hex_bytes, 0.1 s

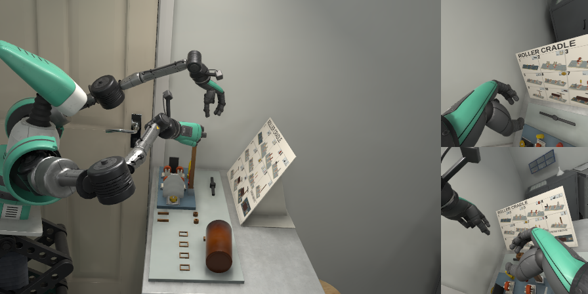R -51 525 1505, -5 45 89, 100 3 4, 28, tips 15 25 124, 23 69 125, 6 68 125, -10 40 66, -21 39 59. L 21 484 1633, 0 100 0, -67 0 -74, 37, tips 15 -21 124, 24 -73 125, 6 -73 125, -10 -40 66, -22 -39 59. Base. Camera 1648, 4 35 93, 99 -10 0

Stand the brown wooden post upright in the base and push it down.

7E17F9815800800800B4C8008008008008008008008008008008008008008008008008008008008008009C7800800800800800800800800800800800800800800800800800800
